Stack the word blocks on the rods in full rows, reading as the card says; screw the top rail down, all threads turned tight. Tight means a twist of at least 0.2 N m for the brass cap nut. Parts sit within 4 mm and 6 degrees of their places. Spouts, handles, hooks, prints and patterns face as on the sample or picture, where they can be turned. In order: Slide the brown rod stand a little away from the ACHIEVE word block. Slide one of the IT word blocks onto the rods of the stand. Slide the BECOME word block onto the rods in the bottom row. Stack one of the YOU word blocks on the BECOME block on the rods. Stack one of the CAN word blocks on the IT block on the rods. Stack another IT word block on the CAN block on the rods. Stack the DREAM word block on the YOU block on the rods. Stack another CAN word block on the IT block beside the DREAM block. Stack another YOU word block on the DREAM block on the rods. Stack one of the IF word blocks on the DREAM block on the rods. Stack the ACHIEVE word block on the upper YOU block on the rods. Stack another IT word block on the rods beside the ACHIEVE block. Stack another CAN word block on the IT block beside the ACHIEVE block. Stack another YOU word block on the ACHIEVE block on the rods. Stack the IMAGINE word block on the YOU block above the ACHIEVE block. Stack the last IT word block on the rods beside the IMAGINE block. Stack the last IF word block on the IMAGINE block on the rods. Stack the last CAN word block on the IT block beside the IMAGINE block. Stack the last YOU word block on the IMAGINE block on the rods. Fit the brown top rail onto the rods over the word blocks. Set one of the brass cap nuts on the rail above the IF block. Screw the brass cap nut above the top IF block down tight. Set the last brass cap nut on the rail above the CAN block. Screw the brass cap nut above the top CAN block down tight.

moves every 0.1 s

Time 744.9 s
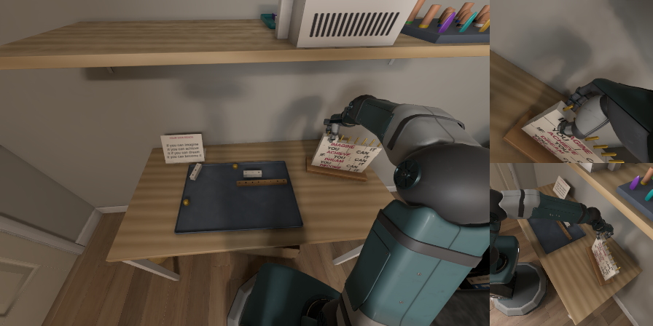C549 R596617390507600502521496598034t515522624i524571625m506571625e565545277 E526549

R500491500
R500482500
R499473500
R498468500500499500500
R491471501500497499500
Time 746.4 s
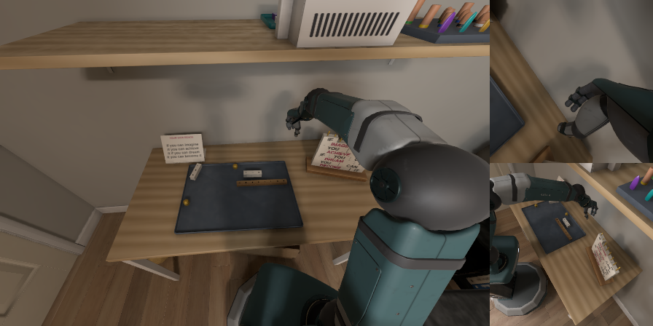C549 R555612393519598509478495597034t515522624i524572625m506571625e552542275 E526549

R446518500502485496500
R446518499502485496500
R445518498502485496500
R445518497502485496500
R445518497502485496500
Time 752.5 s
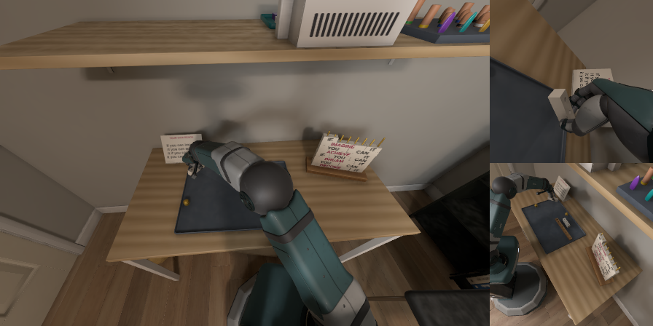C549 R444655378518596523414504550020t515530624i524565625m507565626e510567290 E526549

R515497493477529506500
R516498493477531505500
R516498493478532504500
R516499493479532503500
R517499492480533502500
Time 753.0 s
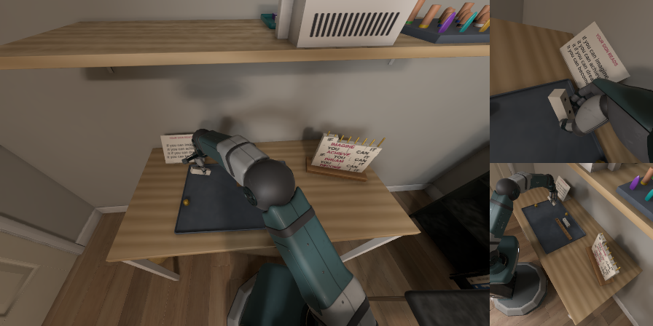C549 R451655372509597476452525584020t515530624i524565625m507565626e512568293 E526549

R517500492481533501500
R517501491482534499500
R517501491483534498500
R517501490484534497500
R517502489485535495500
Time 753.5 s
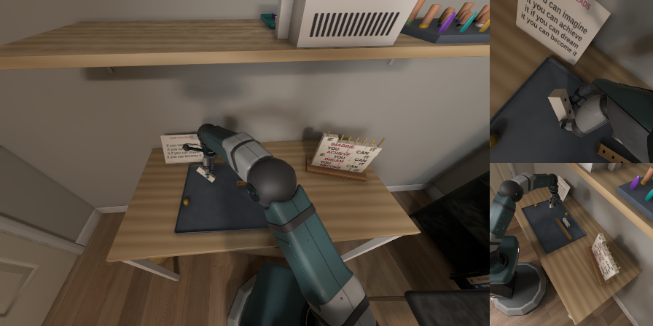C549 R459655366486585449507553585020t515530624i524565625m507565626e514570296 E526549

R517502489486535494500
R517502489486535492500t500509498m499495498
R517502488487535491500t500510498i499495499m499494498
R517502487488535489500
R516501486489534487500
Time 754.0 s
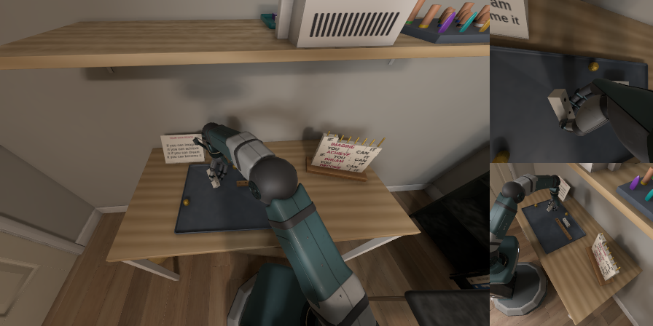C549 R467656359464576446562563548020t515530625i524564626m506564626e515571298 E526549

R516501485490534486500t501511497
R515501485491534484500
R515500485492533482500
R514500485493532481500
R513500484494531479500
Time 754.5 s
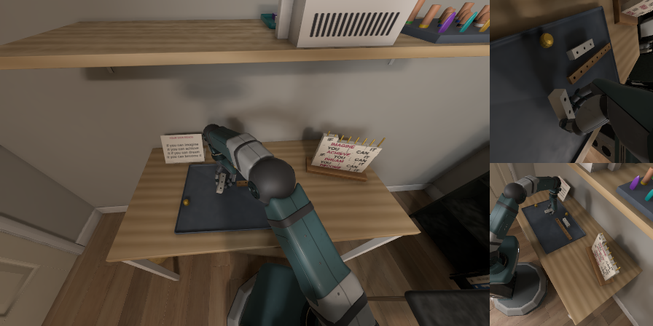C549 R475656352460582459591541493020t515530624i524565626m506564626e515573299 E526549

R512500484495529477500
R511500485496528476500
R510501487497524478500
R508503489498519481500
R506509492499513486500t500509498i500496499m500495498
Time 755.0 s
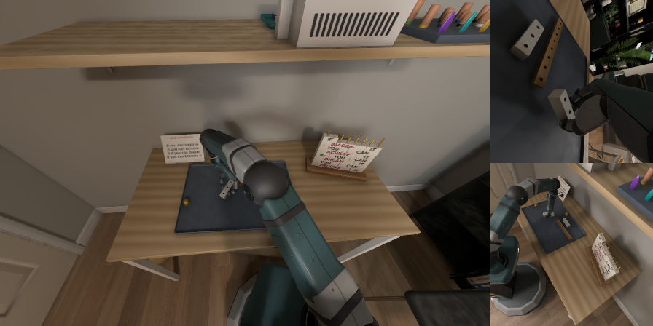C549 R481657346477592469587505452020t515530624i524565626m506564626e512579301 E526549

R504517496499508491500t500507498m500496498
R502520498
R501518499
R500512499502502499500i499497499
R500505499505505497500
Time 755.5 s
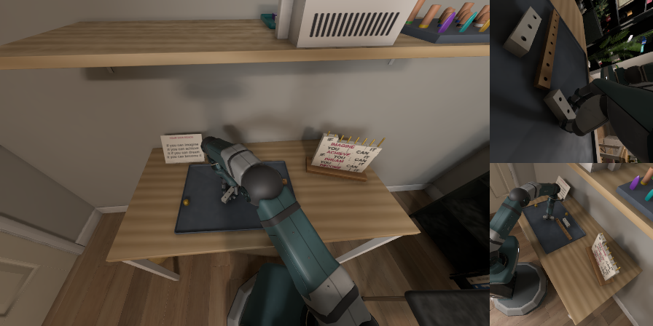C549 R482665345481594471584500446020t515529624i524564625m506564625e511583303 E526549

R499501498507508495500
R499500498508509494500t501509498i500496499
R499500498507509495500t502508498i500497499m500496499
R500500499506508496500t502509498
R500500499504506497500t502508498
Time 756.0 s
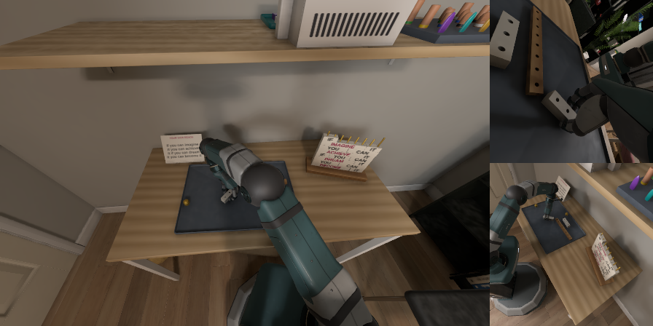C549 R482665345487598485575500434020t514529624i524564625m507565625e511579300 E526549

hold
hold
R500500500500500500500
hold
Rt501504499i500498499m500498499
Rt499500500i500499500m500499500
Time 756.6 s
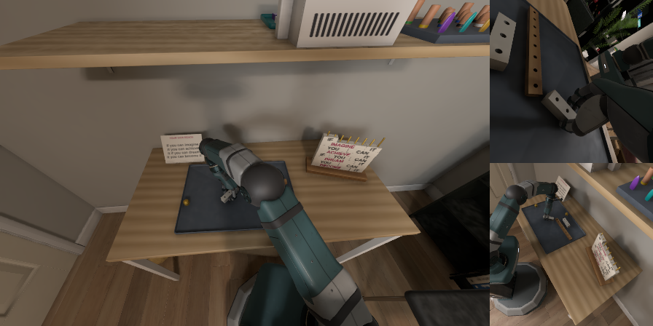C549 R482665345487598486574500433021t515529624i524565625m507565625e511579300 E526549

R501499499t500498500i500502500m500502500
Rt500496500i500504500m500504500
Rt500494500i500507500m500507500
Ri500505500m500505500
hold
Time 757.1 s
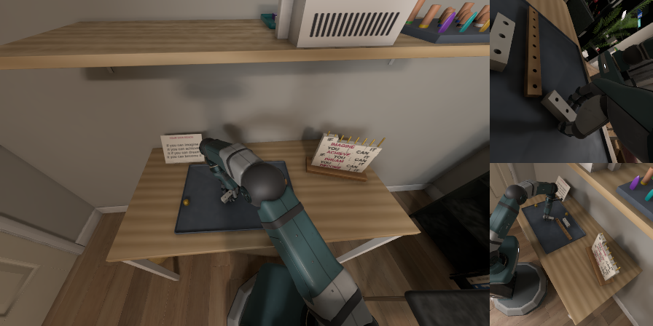C549 R482665345487598486574500433033t514523624i524571625m507571625e511578300 E526549

R500495500t501499500
R500486499
R501477499500498502500
R502473499500496504500
R502477501500491509500
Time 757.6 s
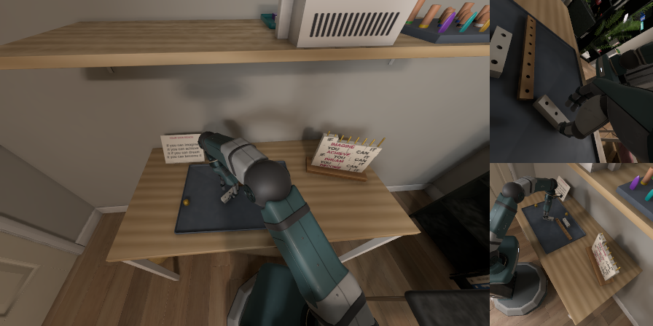C549 R482656344483598485577503436034t515522624i524571625m507572625e512574298 E526549

R503488501500484515500
R503496501501477520500
R504498502503472524500
R504498503505468525500
R503498503507465523500
